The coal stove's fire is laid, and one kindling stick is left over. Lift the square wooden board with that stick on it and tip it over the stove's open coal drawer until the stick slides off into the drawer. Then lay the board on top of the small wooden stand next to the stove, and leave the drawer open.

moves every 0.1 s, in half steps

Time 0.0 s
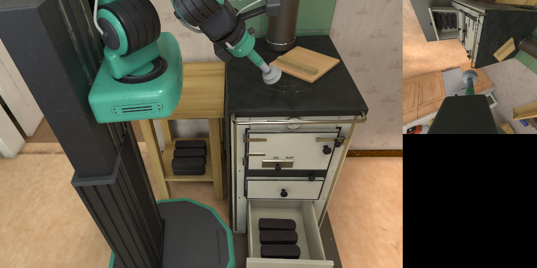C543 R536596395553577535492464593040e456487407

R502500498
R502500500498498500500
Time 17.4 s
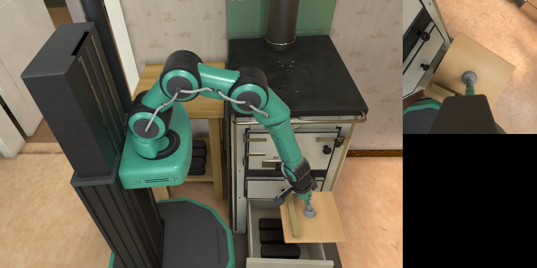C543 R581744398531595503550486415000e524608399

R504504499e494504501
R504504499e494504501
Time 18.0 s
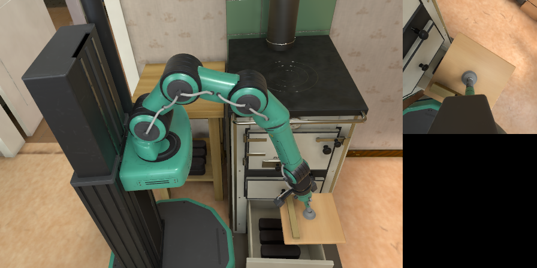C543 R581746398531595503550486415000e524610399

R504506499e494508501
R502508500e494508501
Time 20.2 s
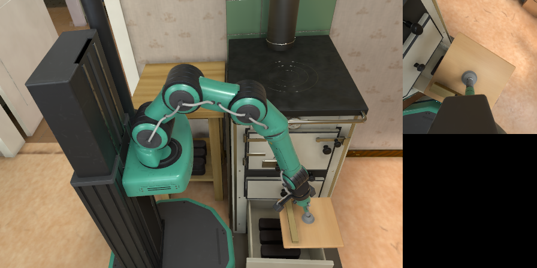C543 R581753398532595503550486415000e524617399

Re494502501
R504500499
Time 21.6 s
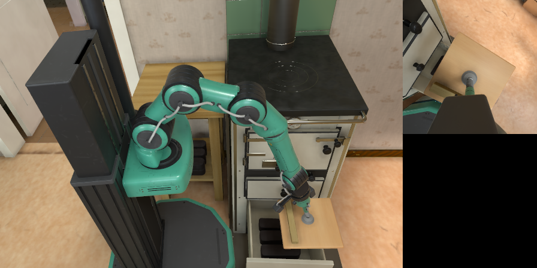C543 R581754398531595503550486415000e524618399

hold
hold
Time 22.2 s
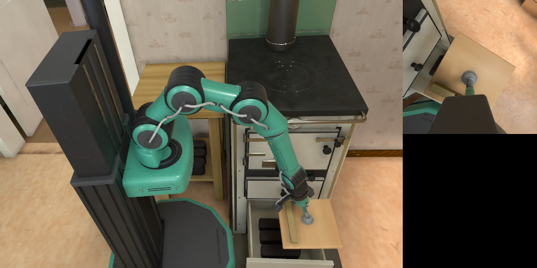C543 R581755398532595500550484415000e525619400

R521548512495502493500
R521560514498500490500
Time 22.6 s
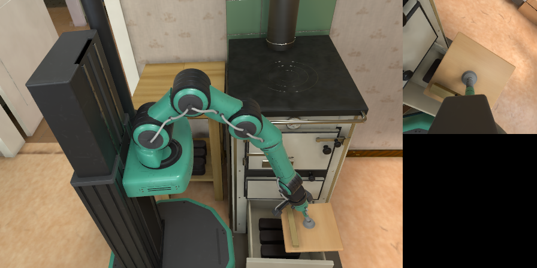C543 R585769402539592498548478415000e522633403

R513546518501498486500
R511536516503498485500
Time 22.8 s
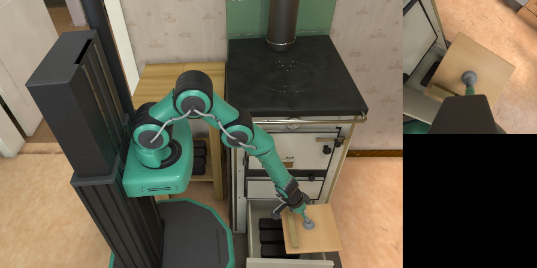C543 R586773403543590499547476415000e517642404

R512530518501498486500
R510530519501498486500
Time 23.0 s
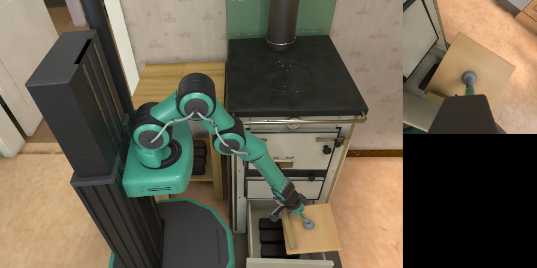C543 R587776405547588499547475415000e512649404

R509524515501500486500
R505518513501500486500
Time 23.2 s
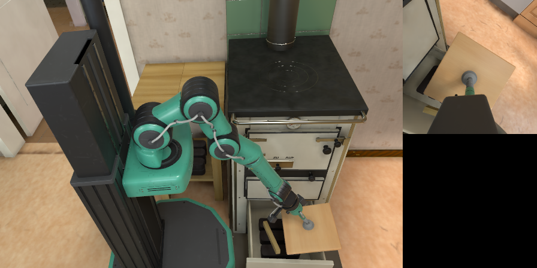C543 R588779407551586499545472415000e508655405

R507514517503498483500
R504516522505496485500
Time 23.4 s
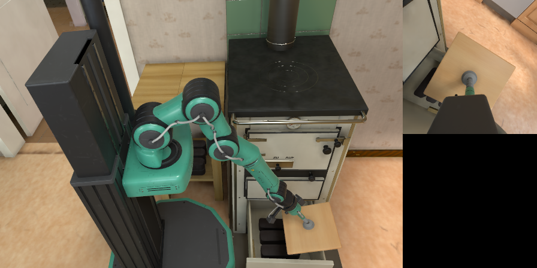C543 R588781408555583500544470415000e507657406

R504516524505496485500e501518504
R502518520503496483500
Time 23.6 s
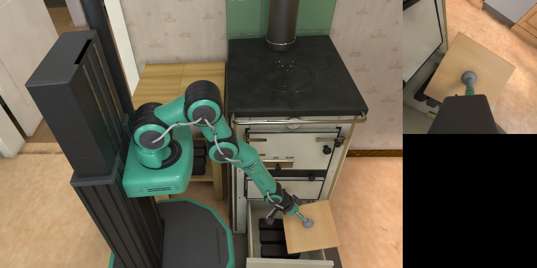C543 R588782410559581502544470415000e507659407

R501518516503496475500
R499518516502496469500
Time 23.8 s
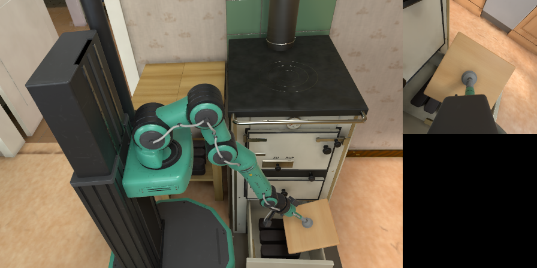C543 R588785413567574504542466416000e506663407

R498512511502496465500
R497506505502498465500
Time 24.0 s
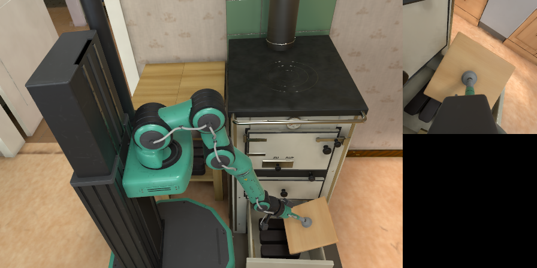C543 R588786414576565505539462416000e504668407

R494500501500498469500
R496496501500498476500
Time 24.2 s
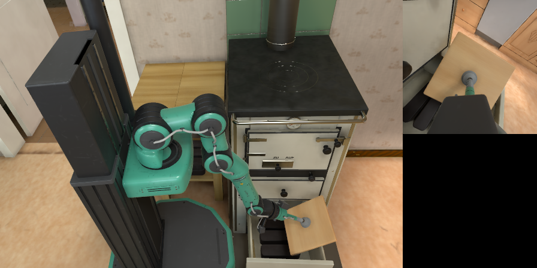C543 R587786414582557506535458416000e503672407

R500496498501498484500
R500498498500500490500
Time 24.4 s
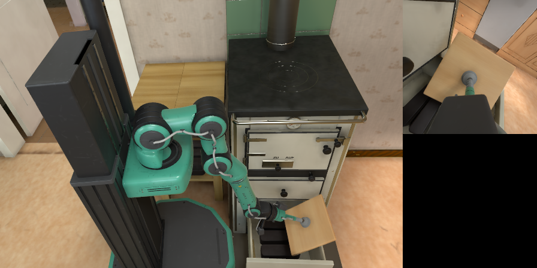C543 R587786414584553506534457416000e502675407

hold
Re535482504
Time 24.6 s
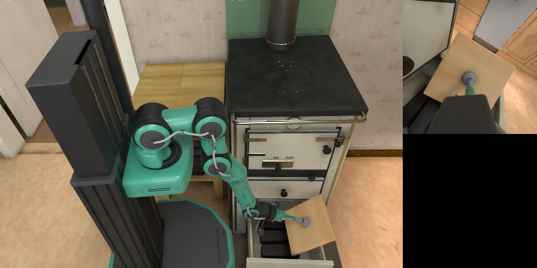C543 R587786414585552506533456416000e502675407

hold
hold
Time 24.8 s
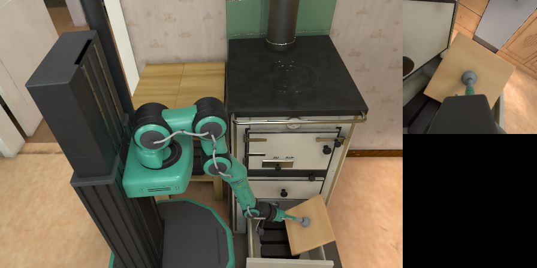C543 R587786414585552506533456416000e502675407

Re535482502
Re535482502
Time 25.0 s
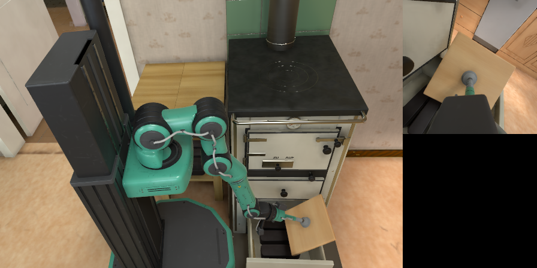C543 R587786414585553506533456416000e502675407

R502500498
hold
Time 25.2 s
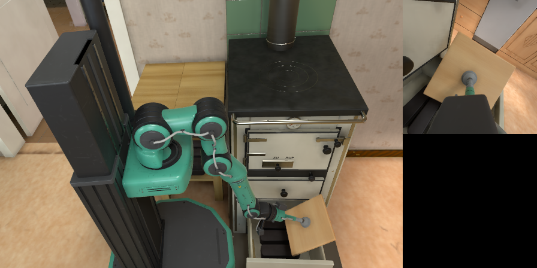C543 R587786414585553506533456416000e502675407

hold
Re535482502
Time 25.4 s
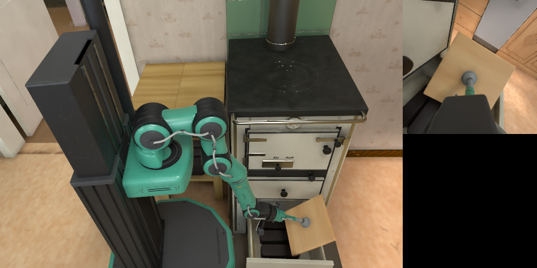C543 R587786414585553506533456416000e502676407

Re535482502
hold
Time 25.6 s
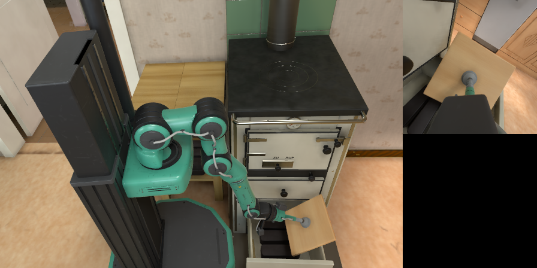C543 R587786414585553506533456416000e502676407

hold
R502496498500500500500e510488500
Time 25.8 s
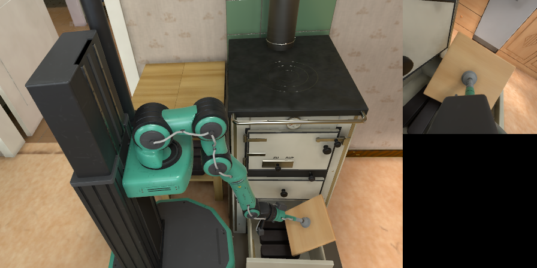C543 R587786414585553506533456416000e502676407

R501488494498500502500
R499472484498502509500
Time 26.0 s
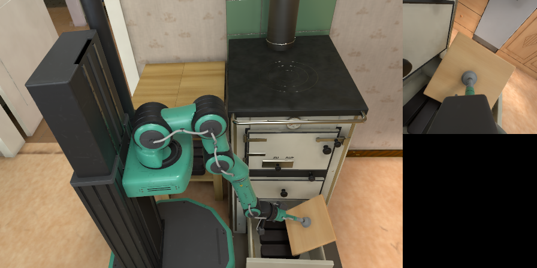C543 R587785413584553505533456417000e503673407

R493460475497504517500
R496444466497506519500
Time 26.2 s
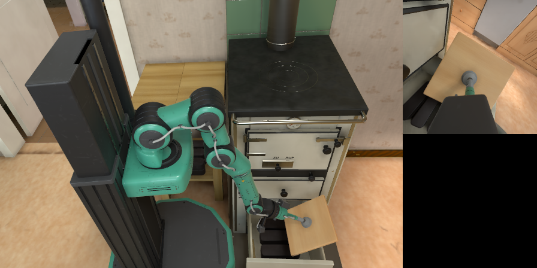C543 R586779410580560503535458416000e505666406

R493438463496506521500
R493432461496506523500
